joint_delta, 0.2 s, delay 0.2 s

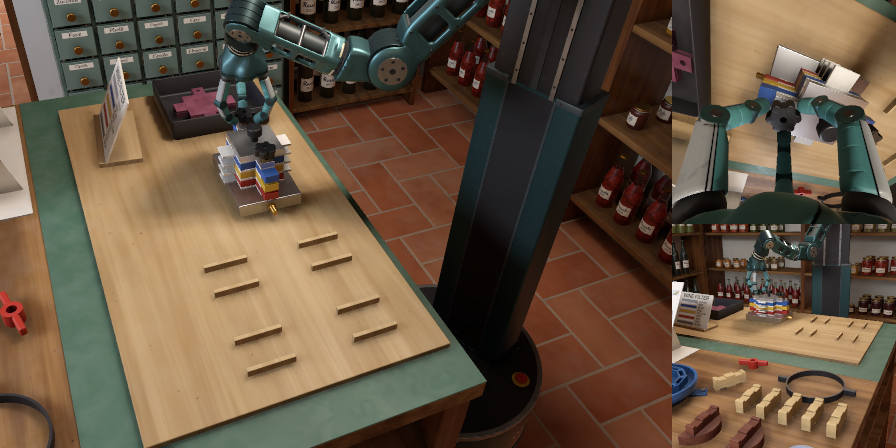R joints 42 31 82 -40 -100 -113, 388 -367 149, 0 0 -100, 51 86 0, 38, tips 0 -28 152, 23 14 151, -23 13 151. Torso joints 792. Base. Camera 1083 557 856, -55 -52 -65, -72 69 6

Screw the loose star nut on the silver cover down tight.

R505496514500496489507t500497501i503501501m497501501
